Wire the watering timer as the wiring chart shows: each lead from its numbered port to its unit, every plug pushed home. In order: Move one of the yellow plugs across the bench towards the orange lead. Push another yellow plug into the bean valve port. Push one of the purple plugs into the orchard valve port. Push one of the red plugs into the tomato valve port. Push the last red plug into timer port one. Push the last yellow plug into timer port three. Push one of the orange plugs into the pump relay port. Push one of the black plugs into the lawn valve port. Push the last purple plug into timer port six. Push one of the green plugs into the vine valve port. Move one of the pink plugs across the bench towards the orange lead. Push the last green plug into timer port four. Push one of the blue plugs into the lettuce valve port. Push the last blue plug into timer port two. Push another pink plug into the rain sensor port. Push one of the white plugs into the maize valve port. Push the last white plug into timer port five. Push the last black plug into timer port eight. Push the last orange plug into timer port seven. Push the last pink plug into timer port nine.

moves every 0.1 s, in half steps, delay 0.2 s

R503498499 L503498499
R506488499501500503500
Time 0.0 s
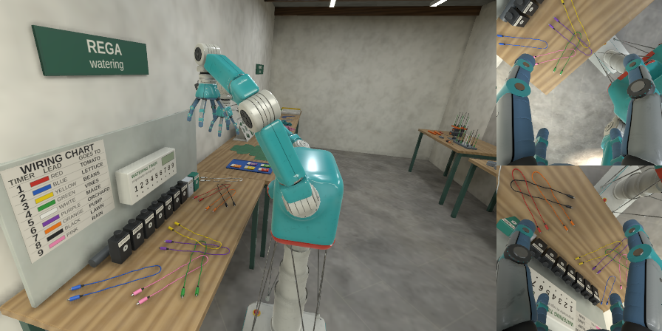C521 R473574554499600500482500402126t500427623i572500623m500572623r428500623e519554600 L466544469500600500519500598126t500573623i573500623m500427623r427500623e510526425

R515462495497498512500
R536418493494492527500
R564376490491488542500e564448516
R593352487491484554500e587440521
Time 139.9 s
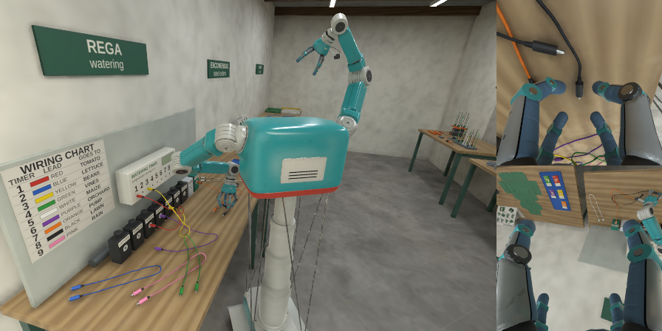C521 R575489587458577548415485449126t500427623i572500623m500572623r428500623e641503581 L476681553488597478595517526043t500528623i529500623m500471623r472500623e424609528

L498532499t500495500i495500500m500505500r505500500
L500524500t500495500i495500500m500505500r505500500
L500514500t500495500i495500500m500505500r506500500
L501506498t500495500i495500500m500505500r506500500
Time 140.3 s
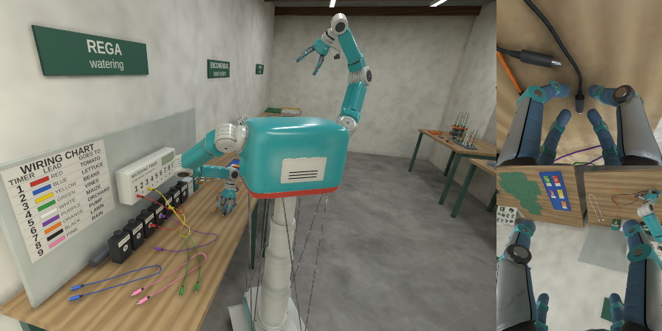C521 R575489587458577548415485449126t500427623i572500623m500572623r428500623e641503581 L476689553488597478595518526030t500521623i523500623m500478623r478500623e427613527

L501504498t500495500i495500500m500505500r506500500
L499504497t500496500i495500500m500506500r506500500
L498504496t500496501i496500501m500506500r506500500
L498504496t500496501i496500501m500506500r506500500
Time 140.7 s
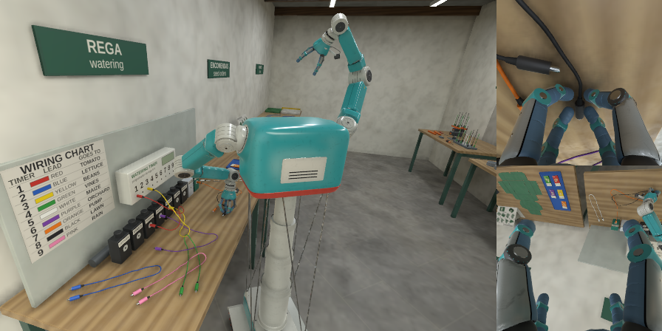C521 R575489587458577548415485449126t500427623i572500623m500572623r428500623e641503581 L476690553488597479595517526020t500515623i517500623m500483623r484500624e427613527

L498506496t500496500i496500500m500501499r501500499
Lt500496500i495500500
L498504496t500501500i498500500
Lt500493496i489500494m500516493r516500493
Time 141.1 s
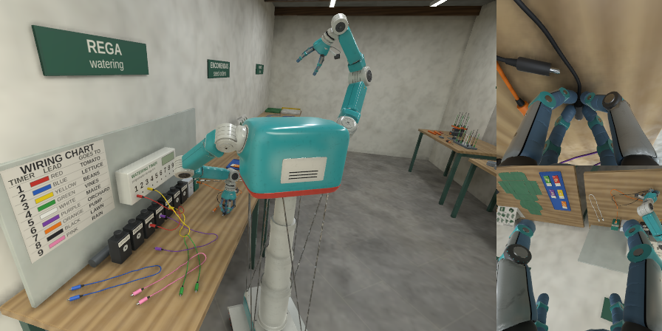C521 R576489587458577548415485449126t500427623i572500623m500572623r428500623e641503581 L477690553488597479595517526013t500510623i512500623m500484624r485500624e427613527

Lt500484490i477500484m500528484r528500483
L499502494t500478484i470500475m500534474r535500473
Li471500476m500534474
Li472500477
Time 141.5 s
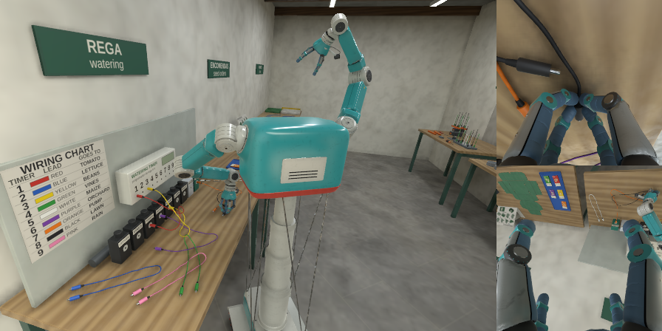C521 R575489587458577548415485449126t500427623i572500623m500572623r428500623e641503581 L476690553488597479595517526008t500507621i509500620m500486623r487500623e427613527

Lt500481486i473500478
Lt500482487i473500479
hold
L498498496
L496482495
L491460496
L477436499t500487491i480500486m500527482r528500481
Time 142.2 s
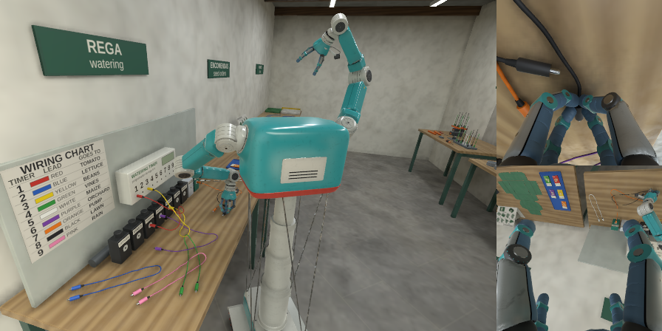C521 R575489587458577548415485449126t500427623i572500623m500572623r428500623e641503581 L476690553488597478595517526008t500507621i508500620m500486623r487500623e427613527

L457424500500502500500t500488493i481500488m500526484r526500483
L438432500501518498500t500488492
L427446498502538497500m500526483
L430460497505554496500i481500487e455434473
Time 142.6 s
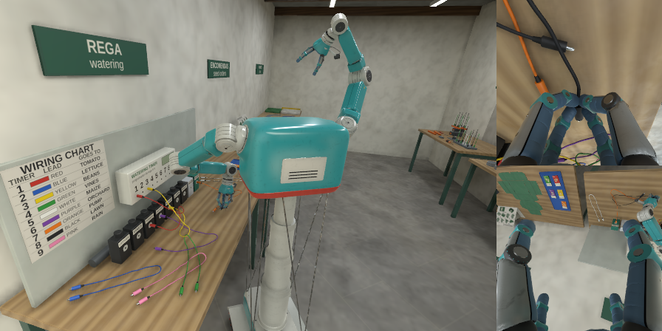C521 R575489587458577548415485449126t500427623i572500623m500572623r428500623e641503581 L470677553488597479596517524008t500508621i509500621m500486623r487500623e418603524

L440472497505564496500e463438476
L447478497504566498500
L452480497503568499500
L452484497502568501500
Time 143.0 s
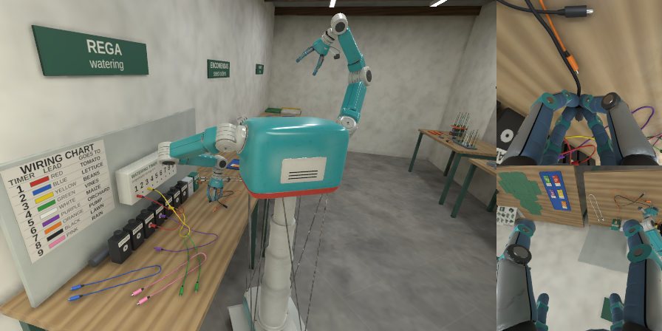C521 R575489587458577548415485449126t500427623i572500623m500572623r428500623e641503581 L455670553484598488598514484008t500508621i508500621m500486624r487500623e410590518

L450486496501568503500
L446490498499566504500
L442500498501564506500
L431518500501552506500
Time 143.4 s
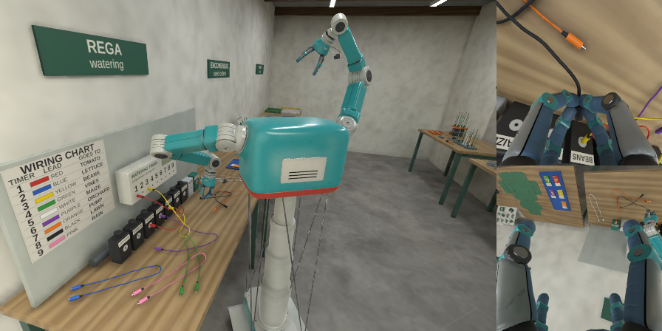C521 R575489587458577548415485449126t500427623i572500623m500572623r428500623e641503581 L444667552479598498578515439008t500508621i508500621m500486624r487500623e406581512

L422534502499536504500
L424536507501518503500e497492486
L431532510499506502500e497494493
L446522510e500500500
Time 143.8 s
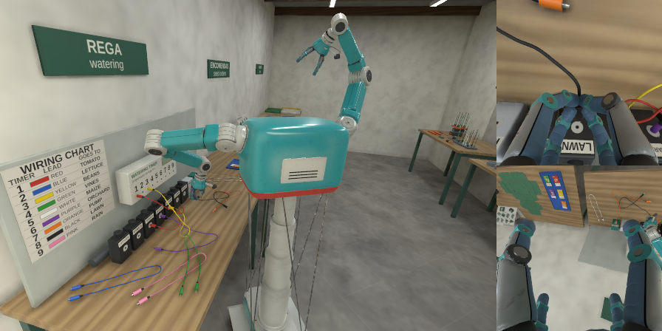C521 R575489587458577548415485449126t500427623i572500623m500572623r428500623e641503581 L427673553476597505552517416008t500508621i508500621m500486624r487500623e404578506

L460514507500500500500e500498500
L478504505
hold
hold
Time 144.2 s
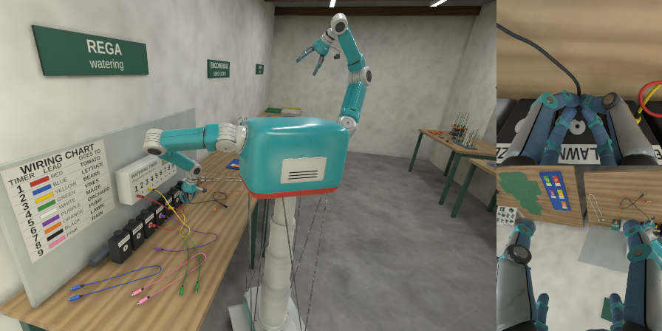C521 R575489587458577548415485449126t500427623i572500623m500572623r428500623e641503581 L418677555476597505551517416008t500508621i508500621m500486624r487500623e404577506

L496492502499502494500
L493490507498502489500
L488490507
L489494502
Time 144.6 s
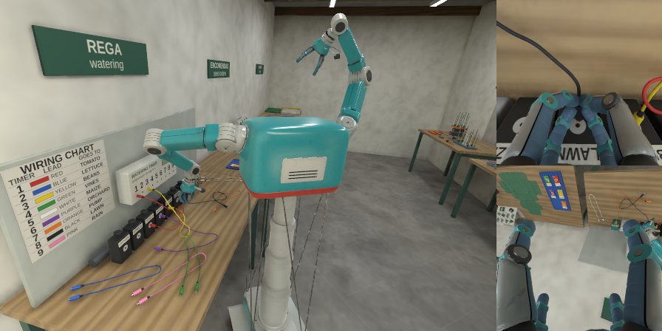C521 R575489587458577548415485449126t500427623i572500623m500572623r428500623e641503581 L418677555479598504551515415008t500508621i508500621m500486624r487500623e404576506

L487496501501500498500
L486498503
L486496503t500486491i479500486m500527482r528500481
L483496503t500484489i477500483m500530479r531500478
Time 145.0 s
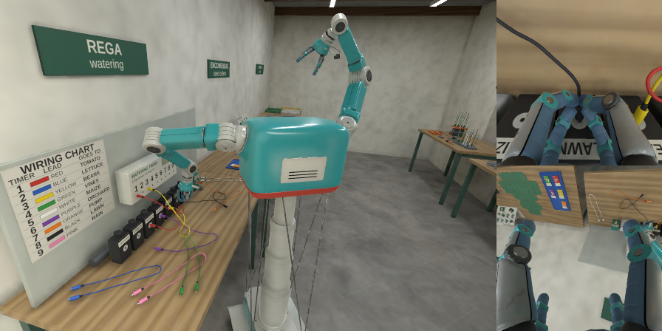C521 R575489587458577548415485449126t500427623i572500623m500572623r428500623e641503581 L415676556482598504552513415008t500508621i508500621m500486623r487500623e404575505

L481496504t500482487i474500480m500532475r533500475
L478496505i473500478m500534473r534500473
Lt500482486
hold
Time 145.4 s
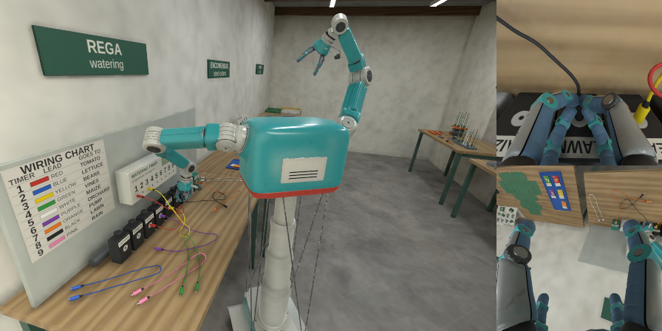C521 R576489587457577548415485449126t500427623i572500623m500572623r428500623e641503581 L414676556483598504552513415008t500507621i508500621m500486623r487500623e404575505

L494496501
L500496500
L503498499t500482487
L506498499
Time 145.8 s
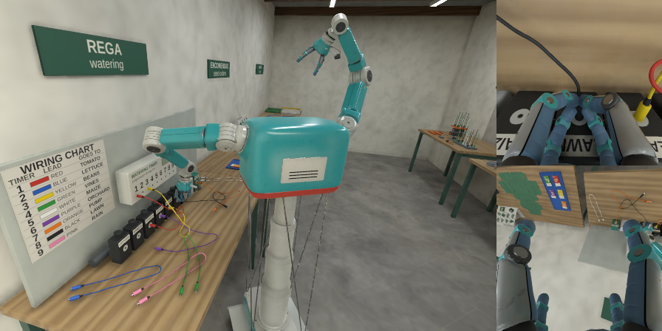C521 R576489587457577548415485449126t500427623i572500623m500572623r428500623e641503581 L414676556482598504552513415007t500507621i508500621m500486623r487500623e404575505

Lt500484489i476500482m500531477r532500477
Lt500486490i479500484m500528480r529500479
Lt500484489i476500482m500531477r532500477
Lt500482487i473500479m500534474r534500473
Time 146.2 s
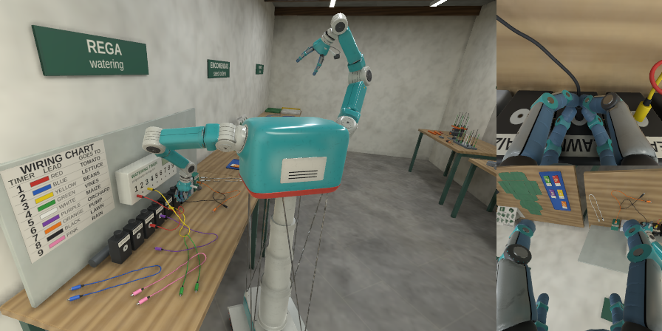C521 R575489587458577548415485449126t500427623i572500623m500572623r428500623e641503581 L414676556481598504552514415008t500507621i508500621m500486623r487500624e404575505

hold
Li474500479m500533474
Lt500491493i484500488m500523484r524500483
Lt500510500i505500498m500501495r501500495
Lt500520502i521500502m500485499r484500499
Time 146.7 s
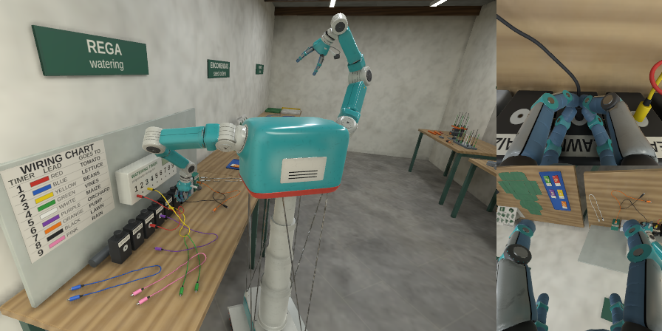C521 R575489587458577548415485449126t500427623i572500623m500572623r428500623e641503581 L414676556481598504552514416008t500508621i508500620m500486623r487500623e404575505

L503496499t500520503i525500503m500481500r481500500
Lt500518503m500481502r481500502
Lt500508501i510500501m500488501r491500501
Li503500500m500491500r498500500
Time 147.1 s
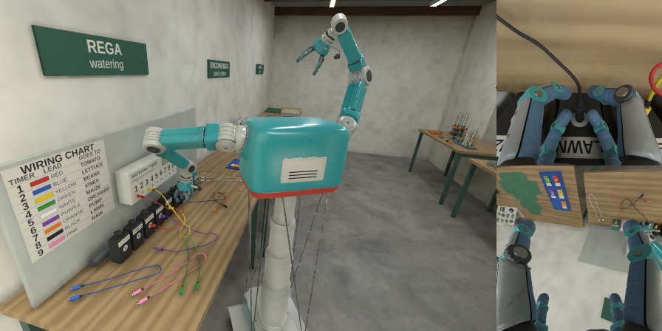C521 R576489587457577548415485449126t500427623i572500623m500572623r428500623e641503581 L415676556482598504551513415041t500528623i529500623m500473622r471500623e404575505

Lm500494500
L497496501m500495501
L498492499
L501474498
L506454499
